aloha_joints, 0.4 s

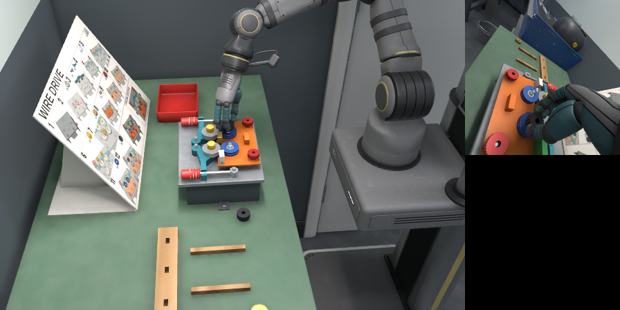R joints -93 -44 -91 111 -15 49 -55, 448 -15 945, 0 -1 -100, 54 84 0, 21, tips 16 22 105, 20 55 105, 6 56 104. Torso joints 484. Base. Camera 507 832 1583, -6 -75 -66, -100 8 0
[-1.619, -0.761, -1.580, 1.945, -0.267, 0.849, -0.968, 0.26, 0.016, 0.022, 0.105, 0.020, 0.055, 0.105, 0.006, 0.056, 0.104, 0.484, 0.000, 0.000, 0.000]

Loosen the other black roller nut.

[-2.109, -1.094, -1.675, 1.421, -0.448, 1.640, -1.703, 0.07, 0.014, 0.043, 0.098, 0.019, 0.047, 0.102, 0.005, 0.049, 0.102, 0.484, 0.000, 0.000, 0.000]
